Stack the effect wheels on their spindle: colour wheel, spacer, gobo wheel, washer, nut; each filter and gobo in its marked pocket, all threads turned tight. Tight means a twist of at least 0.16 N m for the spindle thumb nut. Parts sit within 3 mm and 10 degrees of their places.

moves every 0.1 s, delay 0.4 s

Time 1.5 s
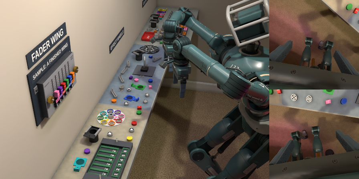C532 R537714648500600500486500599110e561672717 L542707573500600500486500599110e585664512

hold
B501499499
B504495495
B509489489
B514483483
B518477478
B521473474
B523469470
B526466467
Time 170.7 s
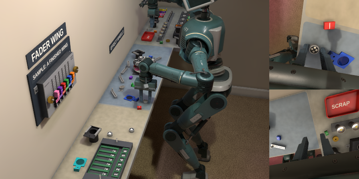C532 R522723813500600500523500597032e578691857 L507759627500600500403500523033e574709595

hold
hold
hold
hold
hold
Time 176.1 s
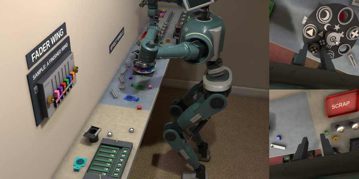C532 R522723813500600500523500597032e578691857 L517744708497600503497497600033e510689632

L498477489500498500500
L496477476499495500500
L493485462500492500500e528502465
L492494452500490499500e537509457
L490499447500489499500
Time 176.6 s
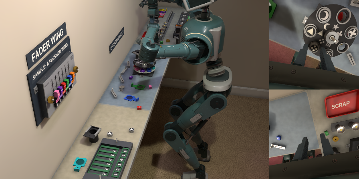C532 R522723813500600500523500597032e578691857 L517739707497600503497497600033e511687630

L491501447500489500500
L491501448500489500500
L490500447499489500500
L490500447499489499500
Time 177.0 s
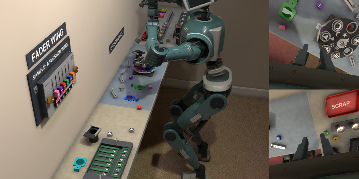C532 R522723813500600500523500597032e578691857 L514734694497600502487497599033e521688618

L490500446499488499500
L490500447500489500500
L489500447500489500500
L489500447499489500500
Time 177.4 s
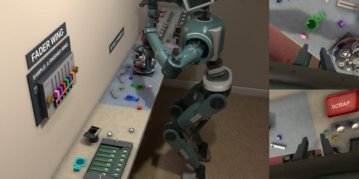C532 R522723813500600500523500597032e578691857 L509734668498600502469498595033e544698601

L490500447499489500500
L490500447499489500500e521510498
L490500447499488500500e516509498
L489500447500488500500e511506499
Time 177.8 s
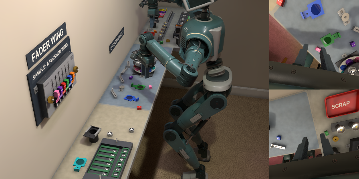C532 R522723813500600500523500597032e578691857 L506734649498600502456497590033e556703597

L489500447500489500500e506503500
L489500447499489500500
L489499446499489500500
L489499446499489500500
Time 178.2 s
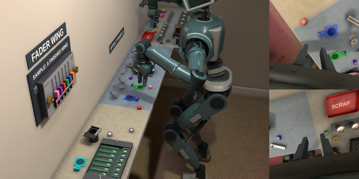C532 R522723813500600500523500597032e578691857 L501734624499600501440498580033e566707595

L488499447499489500500
L488500447499489500500
L488500448499489500500
L489501451499487500500
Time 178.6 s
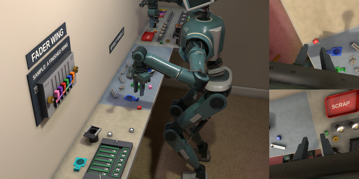C532 R522723813500600500523500597032e578691857 L497734601499600501428499569033e567707595

L490503456499487500500
L491514463499491500500
L492525470
L494527483
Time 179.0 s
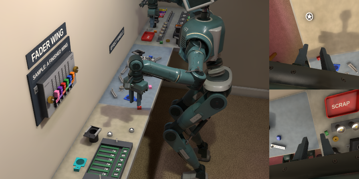C532 R522723813500600500523500597032e578691857 L493734579500600501418499557033e561704596

L496521494
L498511499
hold
L499500501
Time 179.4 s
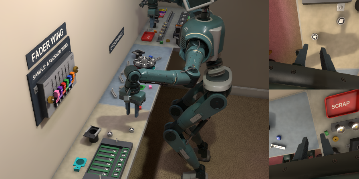C532 R522723813500600500523500597032e578691857 L491741565501600501412500547033e556703597

hold
hold
hold
L500509503
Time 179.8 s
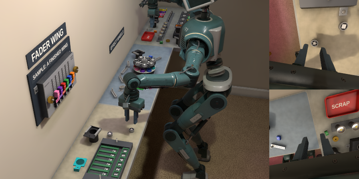C532 R522723813500600500523500597032e578691857 L490745564500600500412500548033e557703596

L501519505
L501527504
L500528503
L500523501
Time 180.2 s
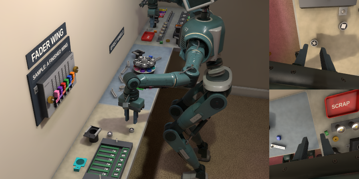C532 R522723813500600500523500597032e578691857 L490746565500600500412500548033e557703596

L500516500
L500508500
hold
hold
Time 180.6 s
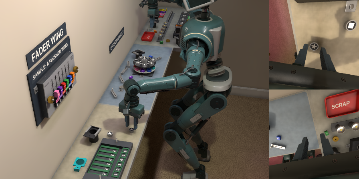C532 R522723813500600500523500597032e578691857 L490757566500600500412500548033e559704596

L500499500500499500483
hold
L500500500500500500500
hold
hold
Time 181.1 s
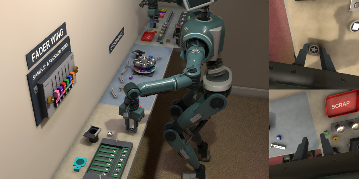C532 R522723813500600500523500597032e578691857 L490759566500600500412500548033e559704596

hold
hold
hold
L500490500
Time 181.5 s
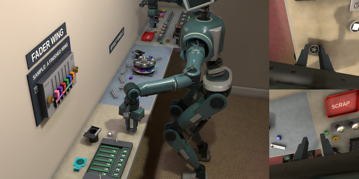C532 R522723813500600500523500597032e578691857 L490759566500600500412500547025e559704596

L500479500
L500465500
L500455502
L500453512500501500500
L501458524500502500500
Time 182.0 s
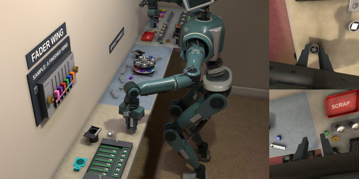C532 R522723813500600500523500597032e578691857 L490755566500600500412500547025e559704596

L501473535500508500500e504504499
Re498503500 L502489542500513499500e507506499
L502498549500515499500e508505499
L501499555501515500500e508502499
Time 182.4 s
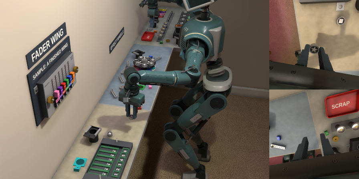C532 R522723813500600500523500597032e578691857 L490737571499600500413500548025e558703596

L502501557501514500500e504502499
L501501557501514500500
L501501556501514499500
L501501557501514499500
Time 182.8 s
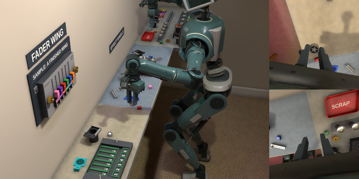C532 R522723813500600500523500597032e578692857 L491734587500600499422500562025e560704596

L501501557501514500500
L501501557501514500500
L501501557500514500500
L501501557500513499500
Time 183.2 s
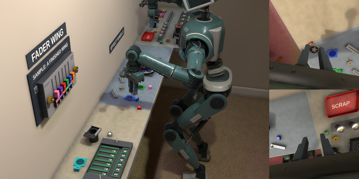C532 R522723813500600500523500597032e578692857 L492734613500600499438500578025e560704596

L502500556501513499500
L502500556501514500500e471490512
L501500556501514500500e468487514
L501500555500514500500e465485518
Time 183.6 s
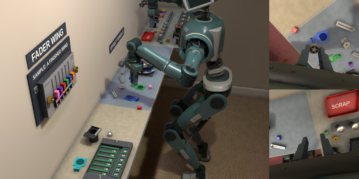C532 R522723813500600500523500597032e578692857 L492734637500600499454501589025e551702598

L501500556500514500500
L501500555500513500500
L501500555501513500500
L501500556501514500500
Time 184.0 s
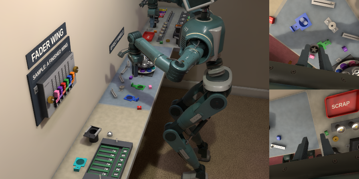C532 R522723813500600500523500597032e578692857 L493734660500600499473501596025e538697604

L501500556500514500500e464486537
L501500555500513500500
L501499555500514500500
L501500555501514500500
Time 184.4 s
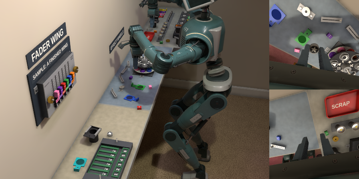C532 R522723813500600500523500597032e578692857 L493734684500600500493500600025e522692616

L501502550501513500500
L500505542501511500500
L500510527501507500500
L500514513
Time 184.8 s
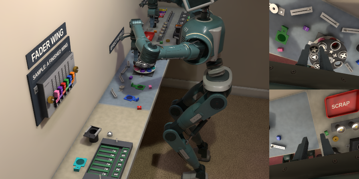C532 R522723813500600500523500597032e578692857 L494734707500600499513501599025e509688634

L500511503
hold
hold
hold
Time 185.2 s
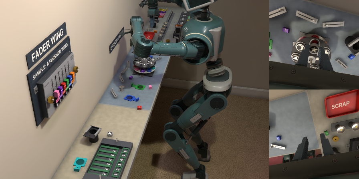C532 R522723813500600500523500597032e578692857 L494737719500600500523500597025e504688645

L500504499e501497499
L500509498e500501500
L500511498499500500500e500502499
L500510499499500499500e499505500
L500508500499500498500
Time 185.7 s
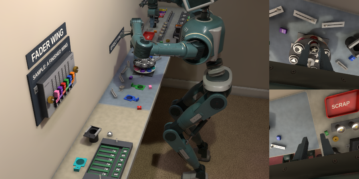C532 R522723813500600500523500597032e578692857 L494739719500600500523499597025e503689645

L500506500500500497500
L500504500
hold
L500502500
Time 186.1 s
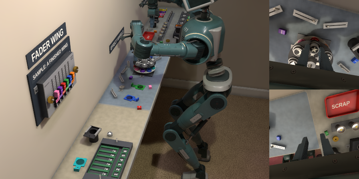C532 R522723813500600500523500597032e578692857 L494743719501600499523500597025e503691645

hold
hold
L500501500
L500500500499500500510
L500499500499500500508
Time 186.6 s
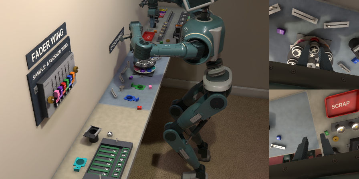C532 R522723813500600500523500597032e578692857 L494744719503600500523500597025e503691645

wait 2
L500499500
L500491500
L500481497
L498476486500497501500
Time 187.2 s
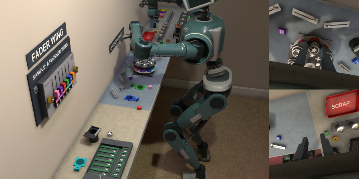C532 R522723813500600500523500597032e578692857 L494744719503600499523501597033e503691645

L495477472500494502500
L493486458500492502500
L492494448499490502500
L491500443499489503500e528505456
